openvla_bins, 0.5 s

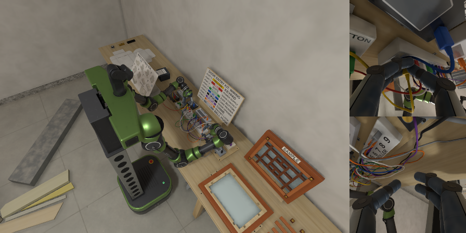R 222 115 1431, -52 21 83, -15 93 -33, 23, tips 0 -20 146, 12 19 147, -12 19 146. L 119 -89 1714, 3 99 12, 93 1 -36, 0, tips 0 7 143, 12 2 142, -12 -13 147. Base. Camera 1360, 0 -62 -79

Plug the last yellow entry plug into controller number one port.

128 128 128 128 128 128 46 128 128 128 128 128 128 128 128 128 128 128 128 128 128 128 0 128 128 128 128 128 128 128 128 128 128 128 128
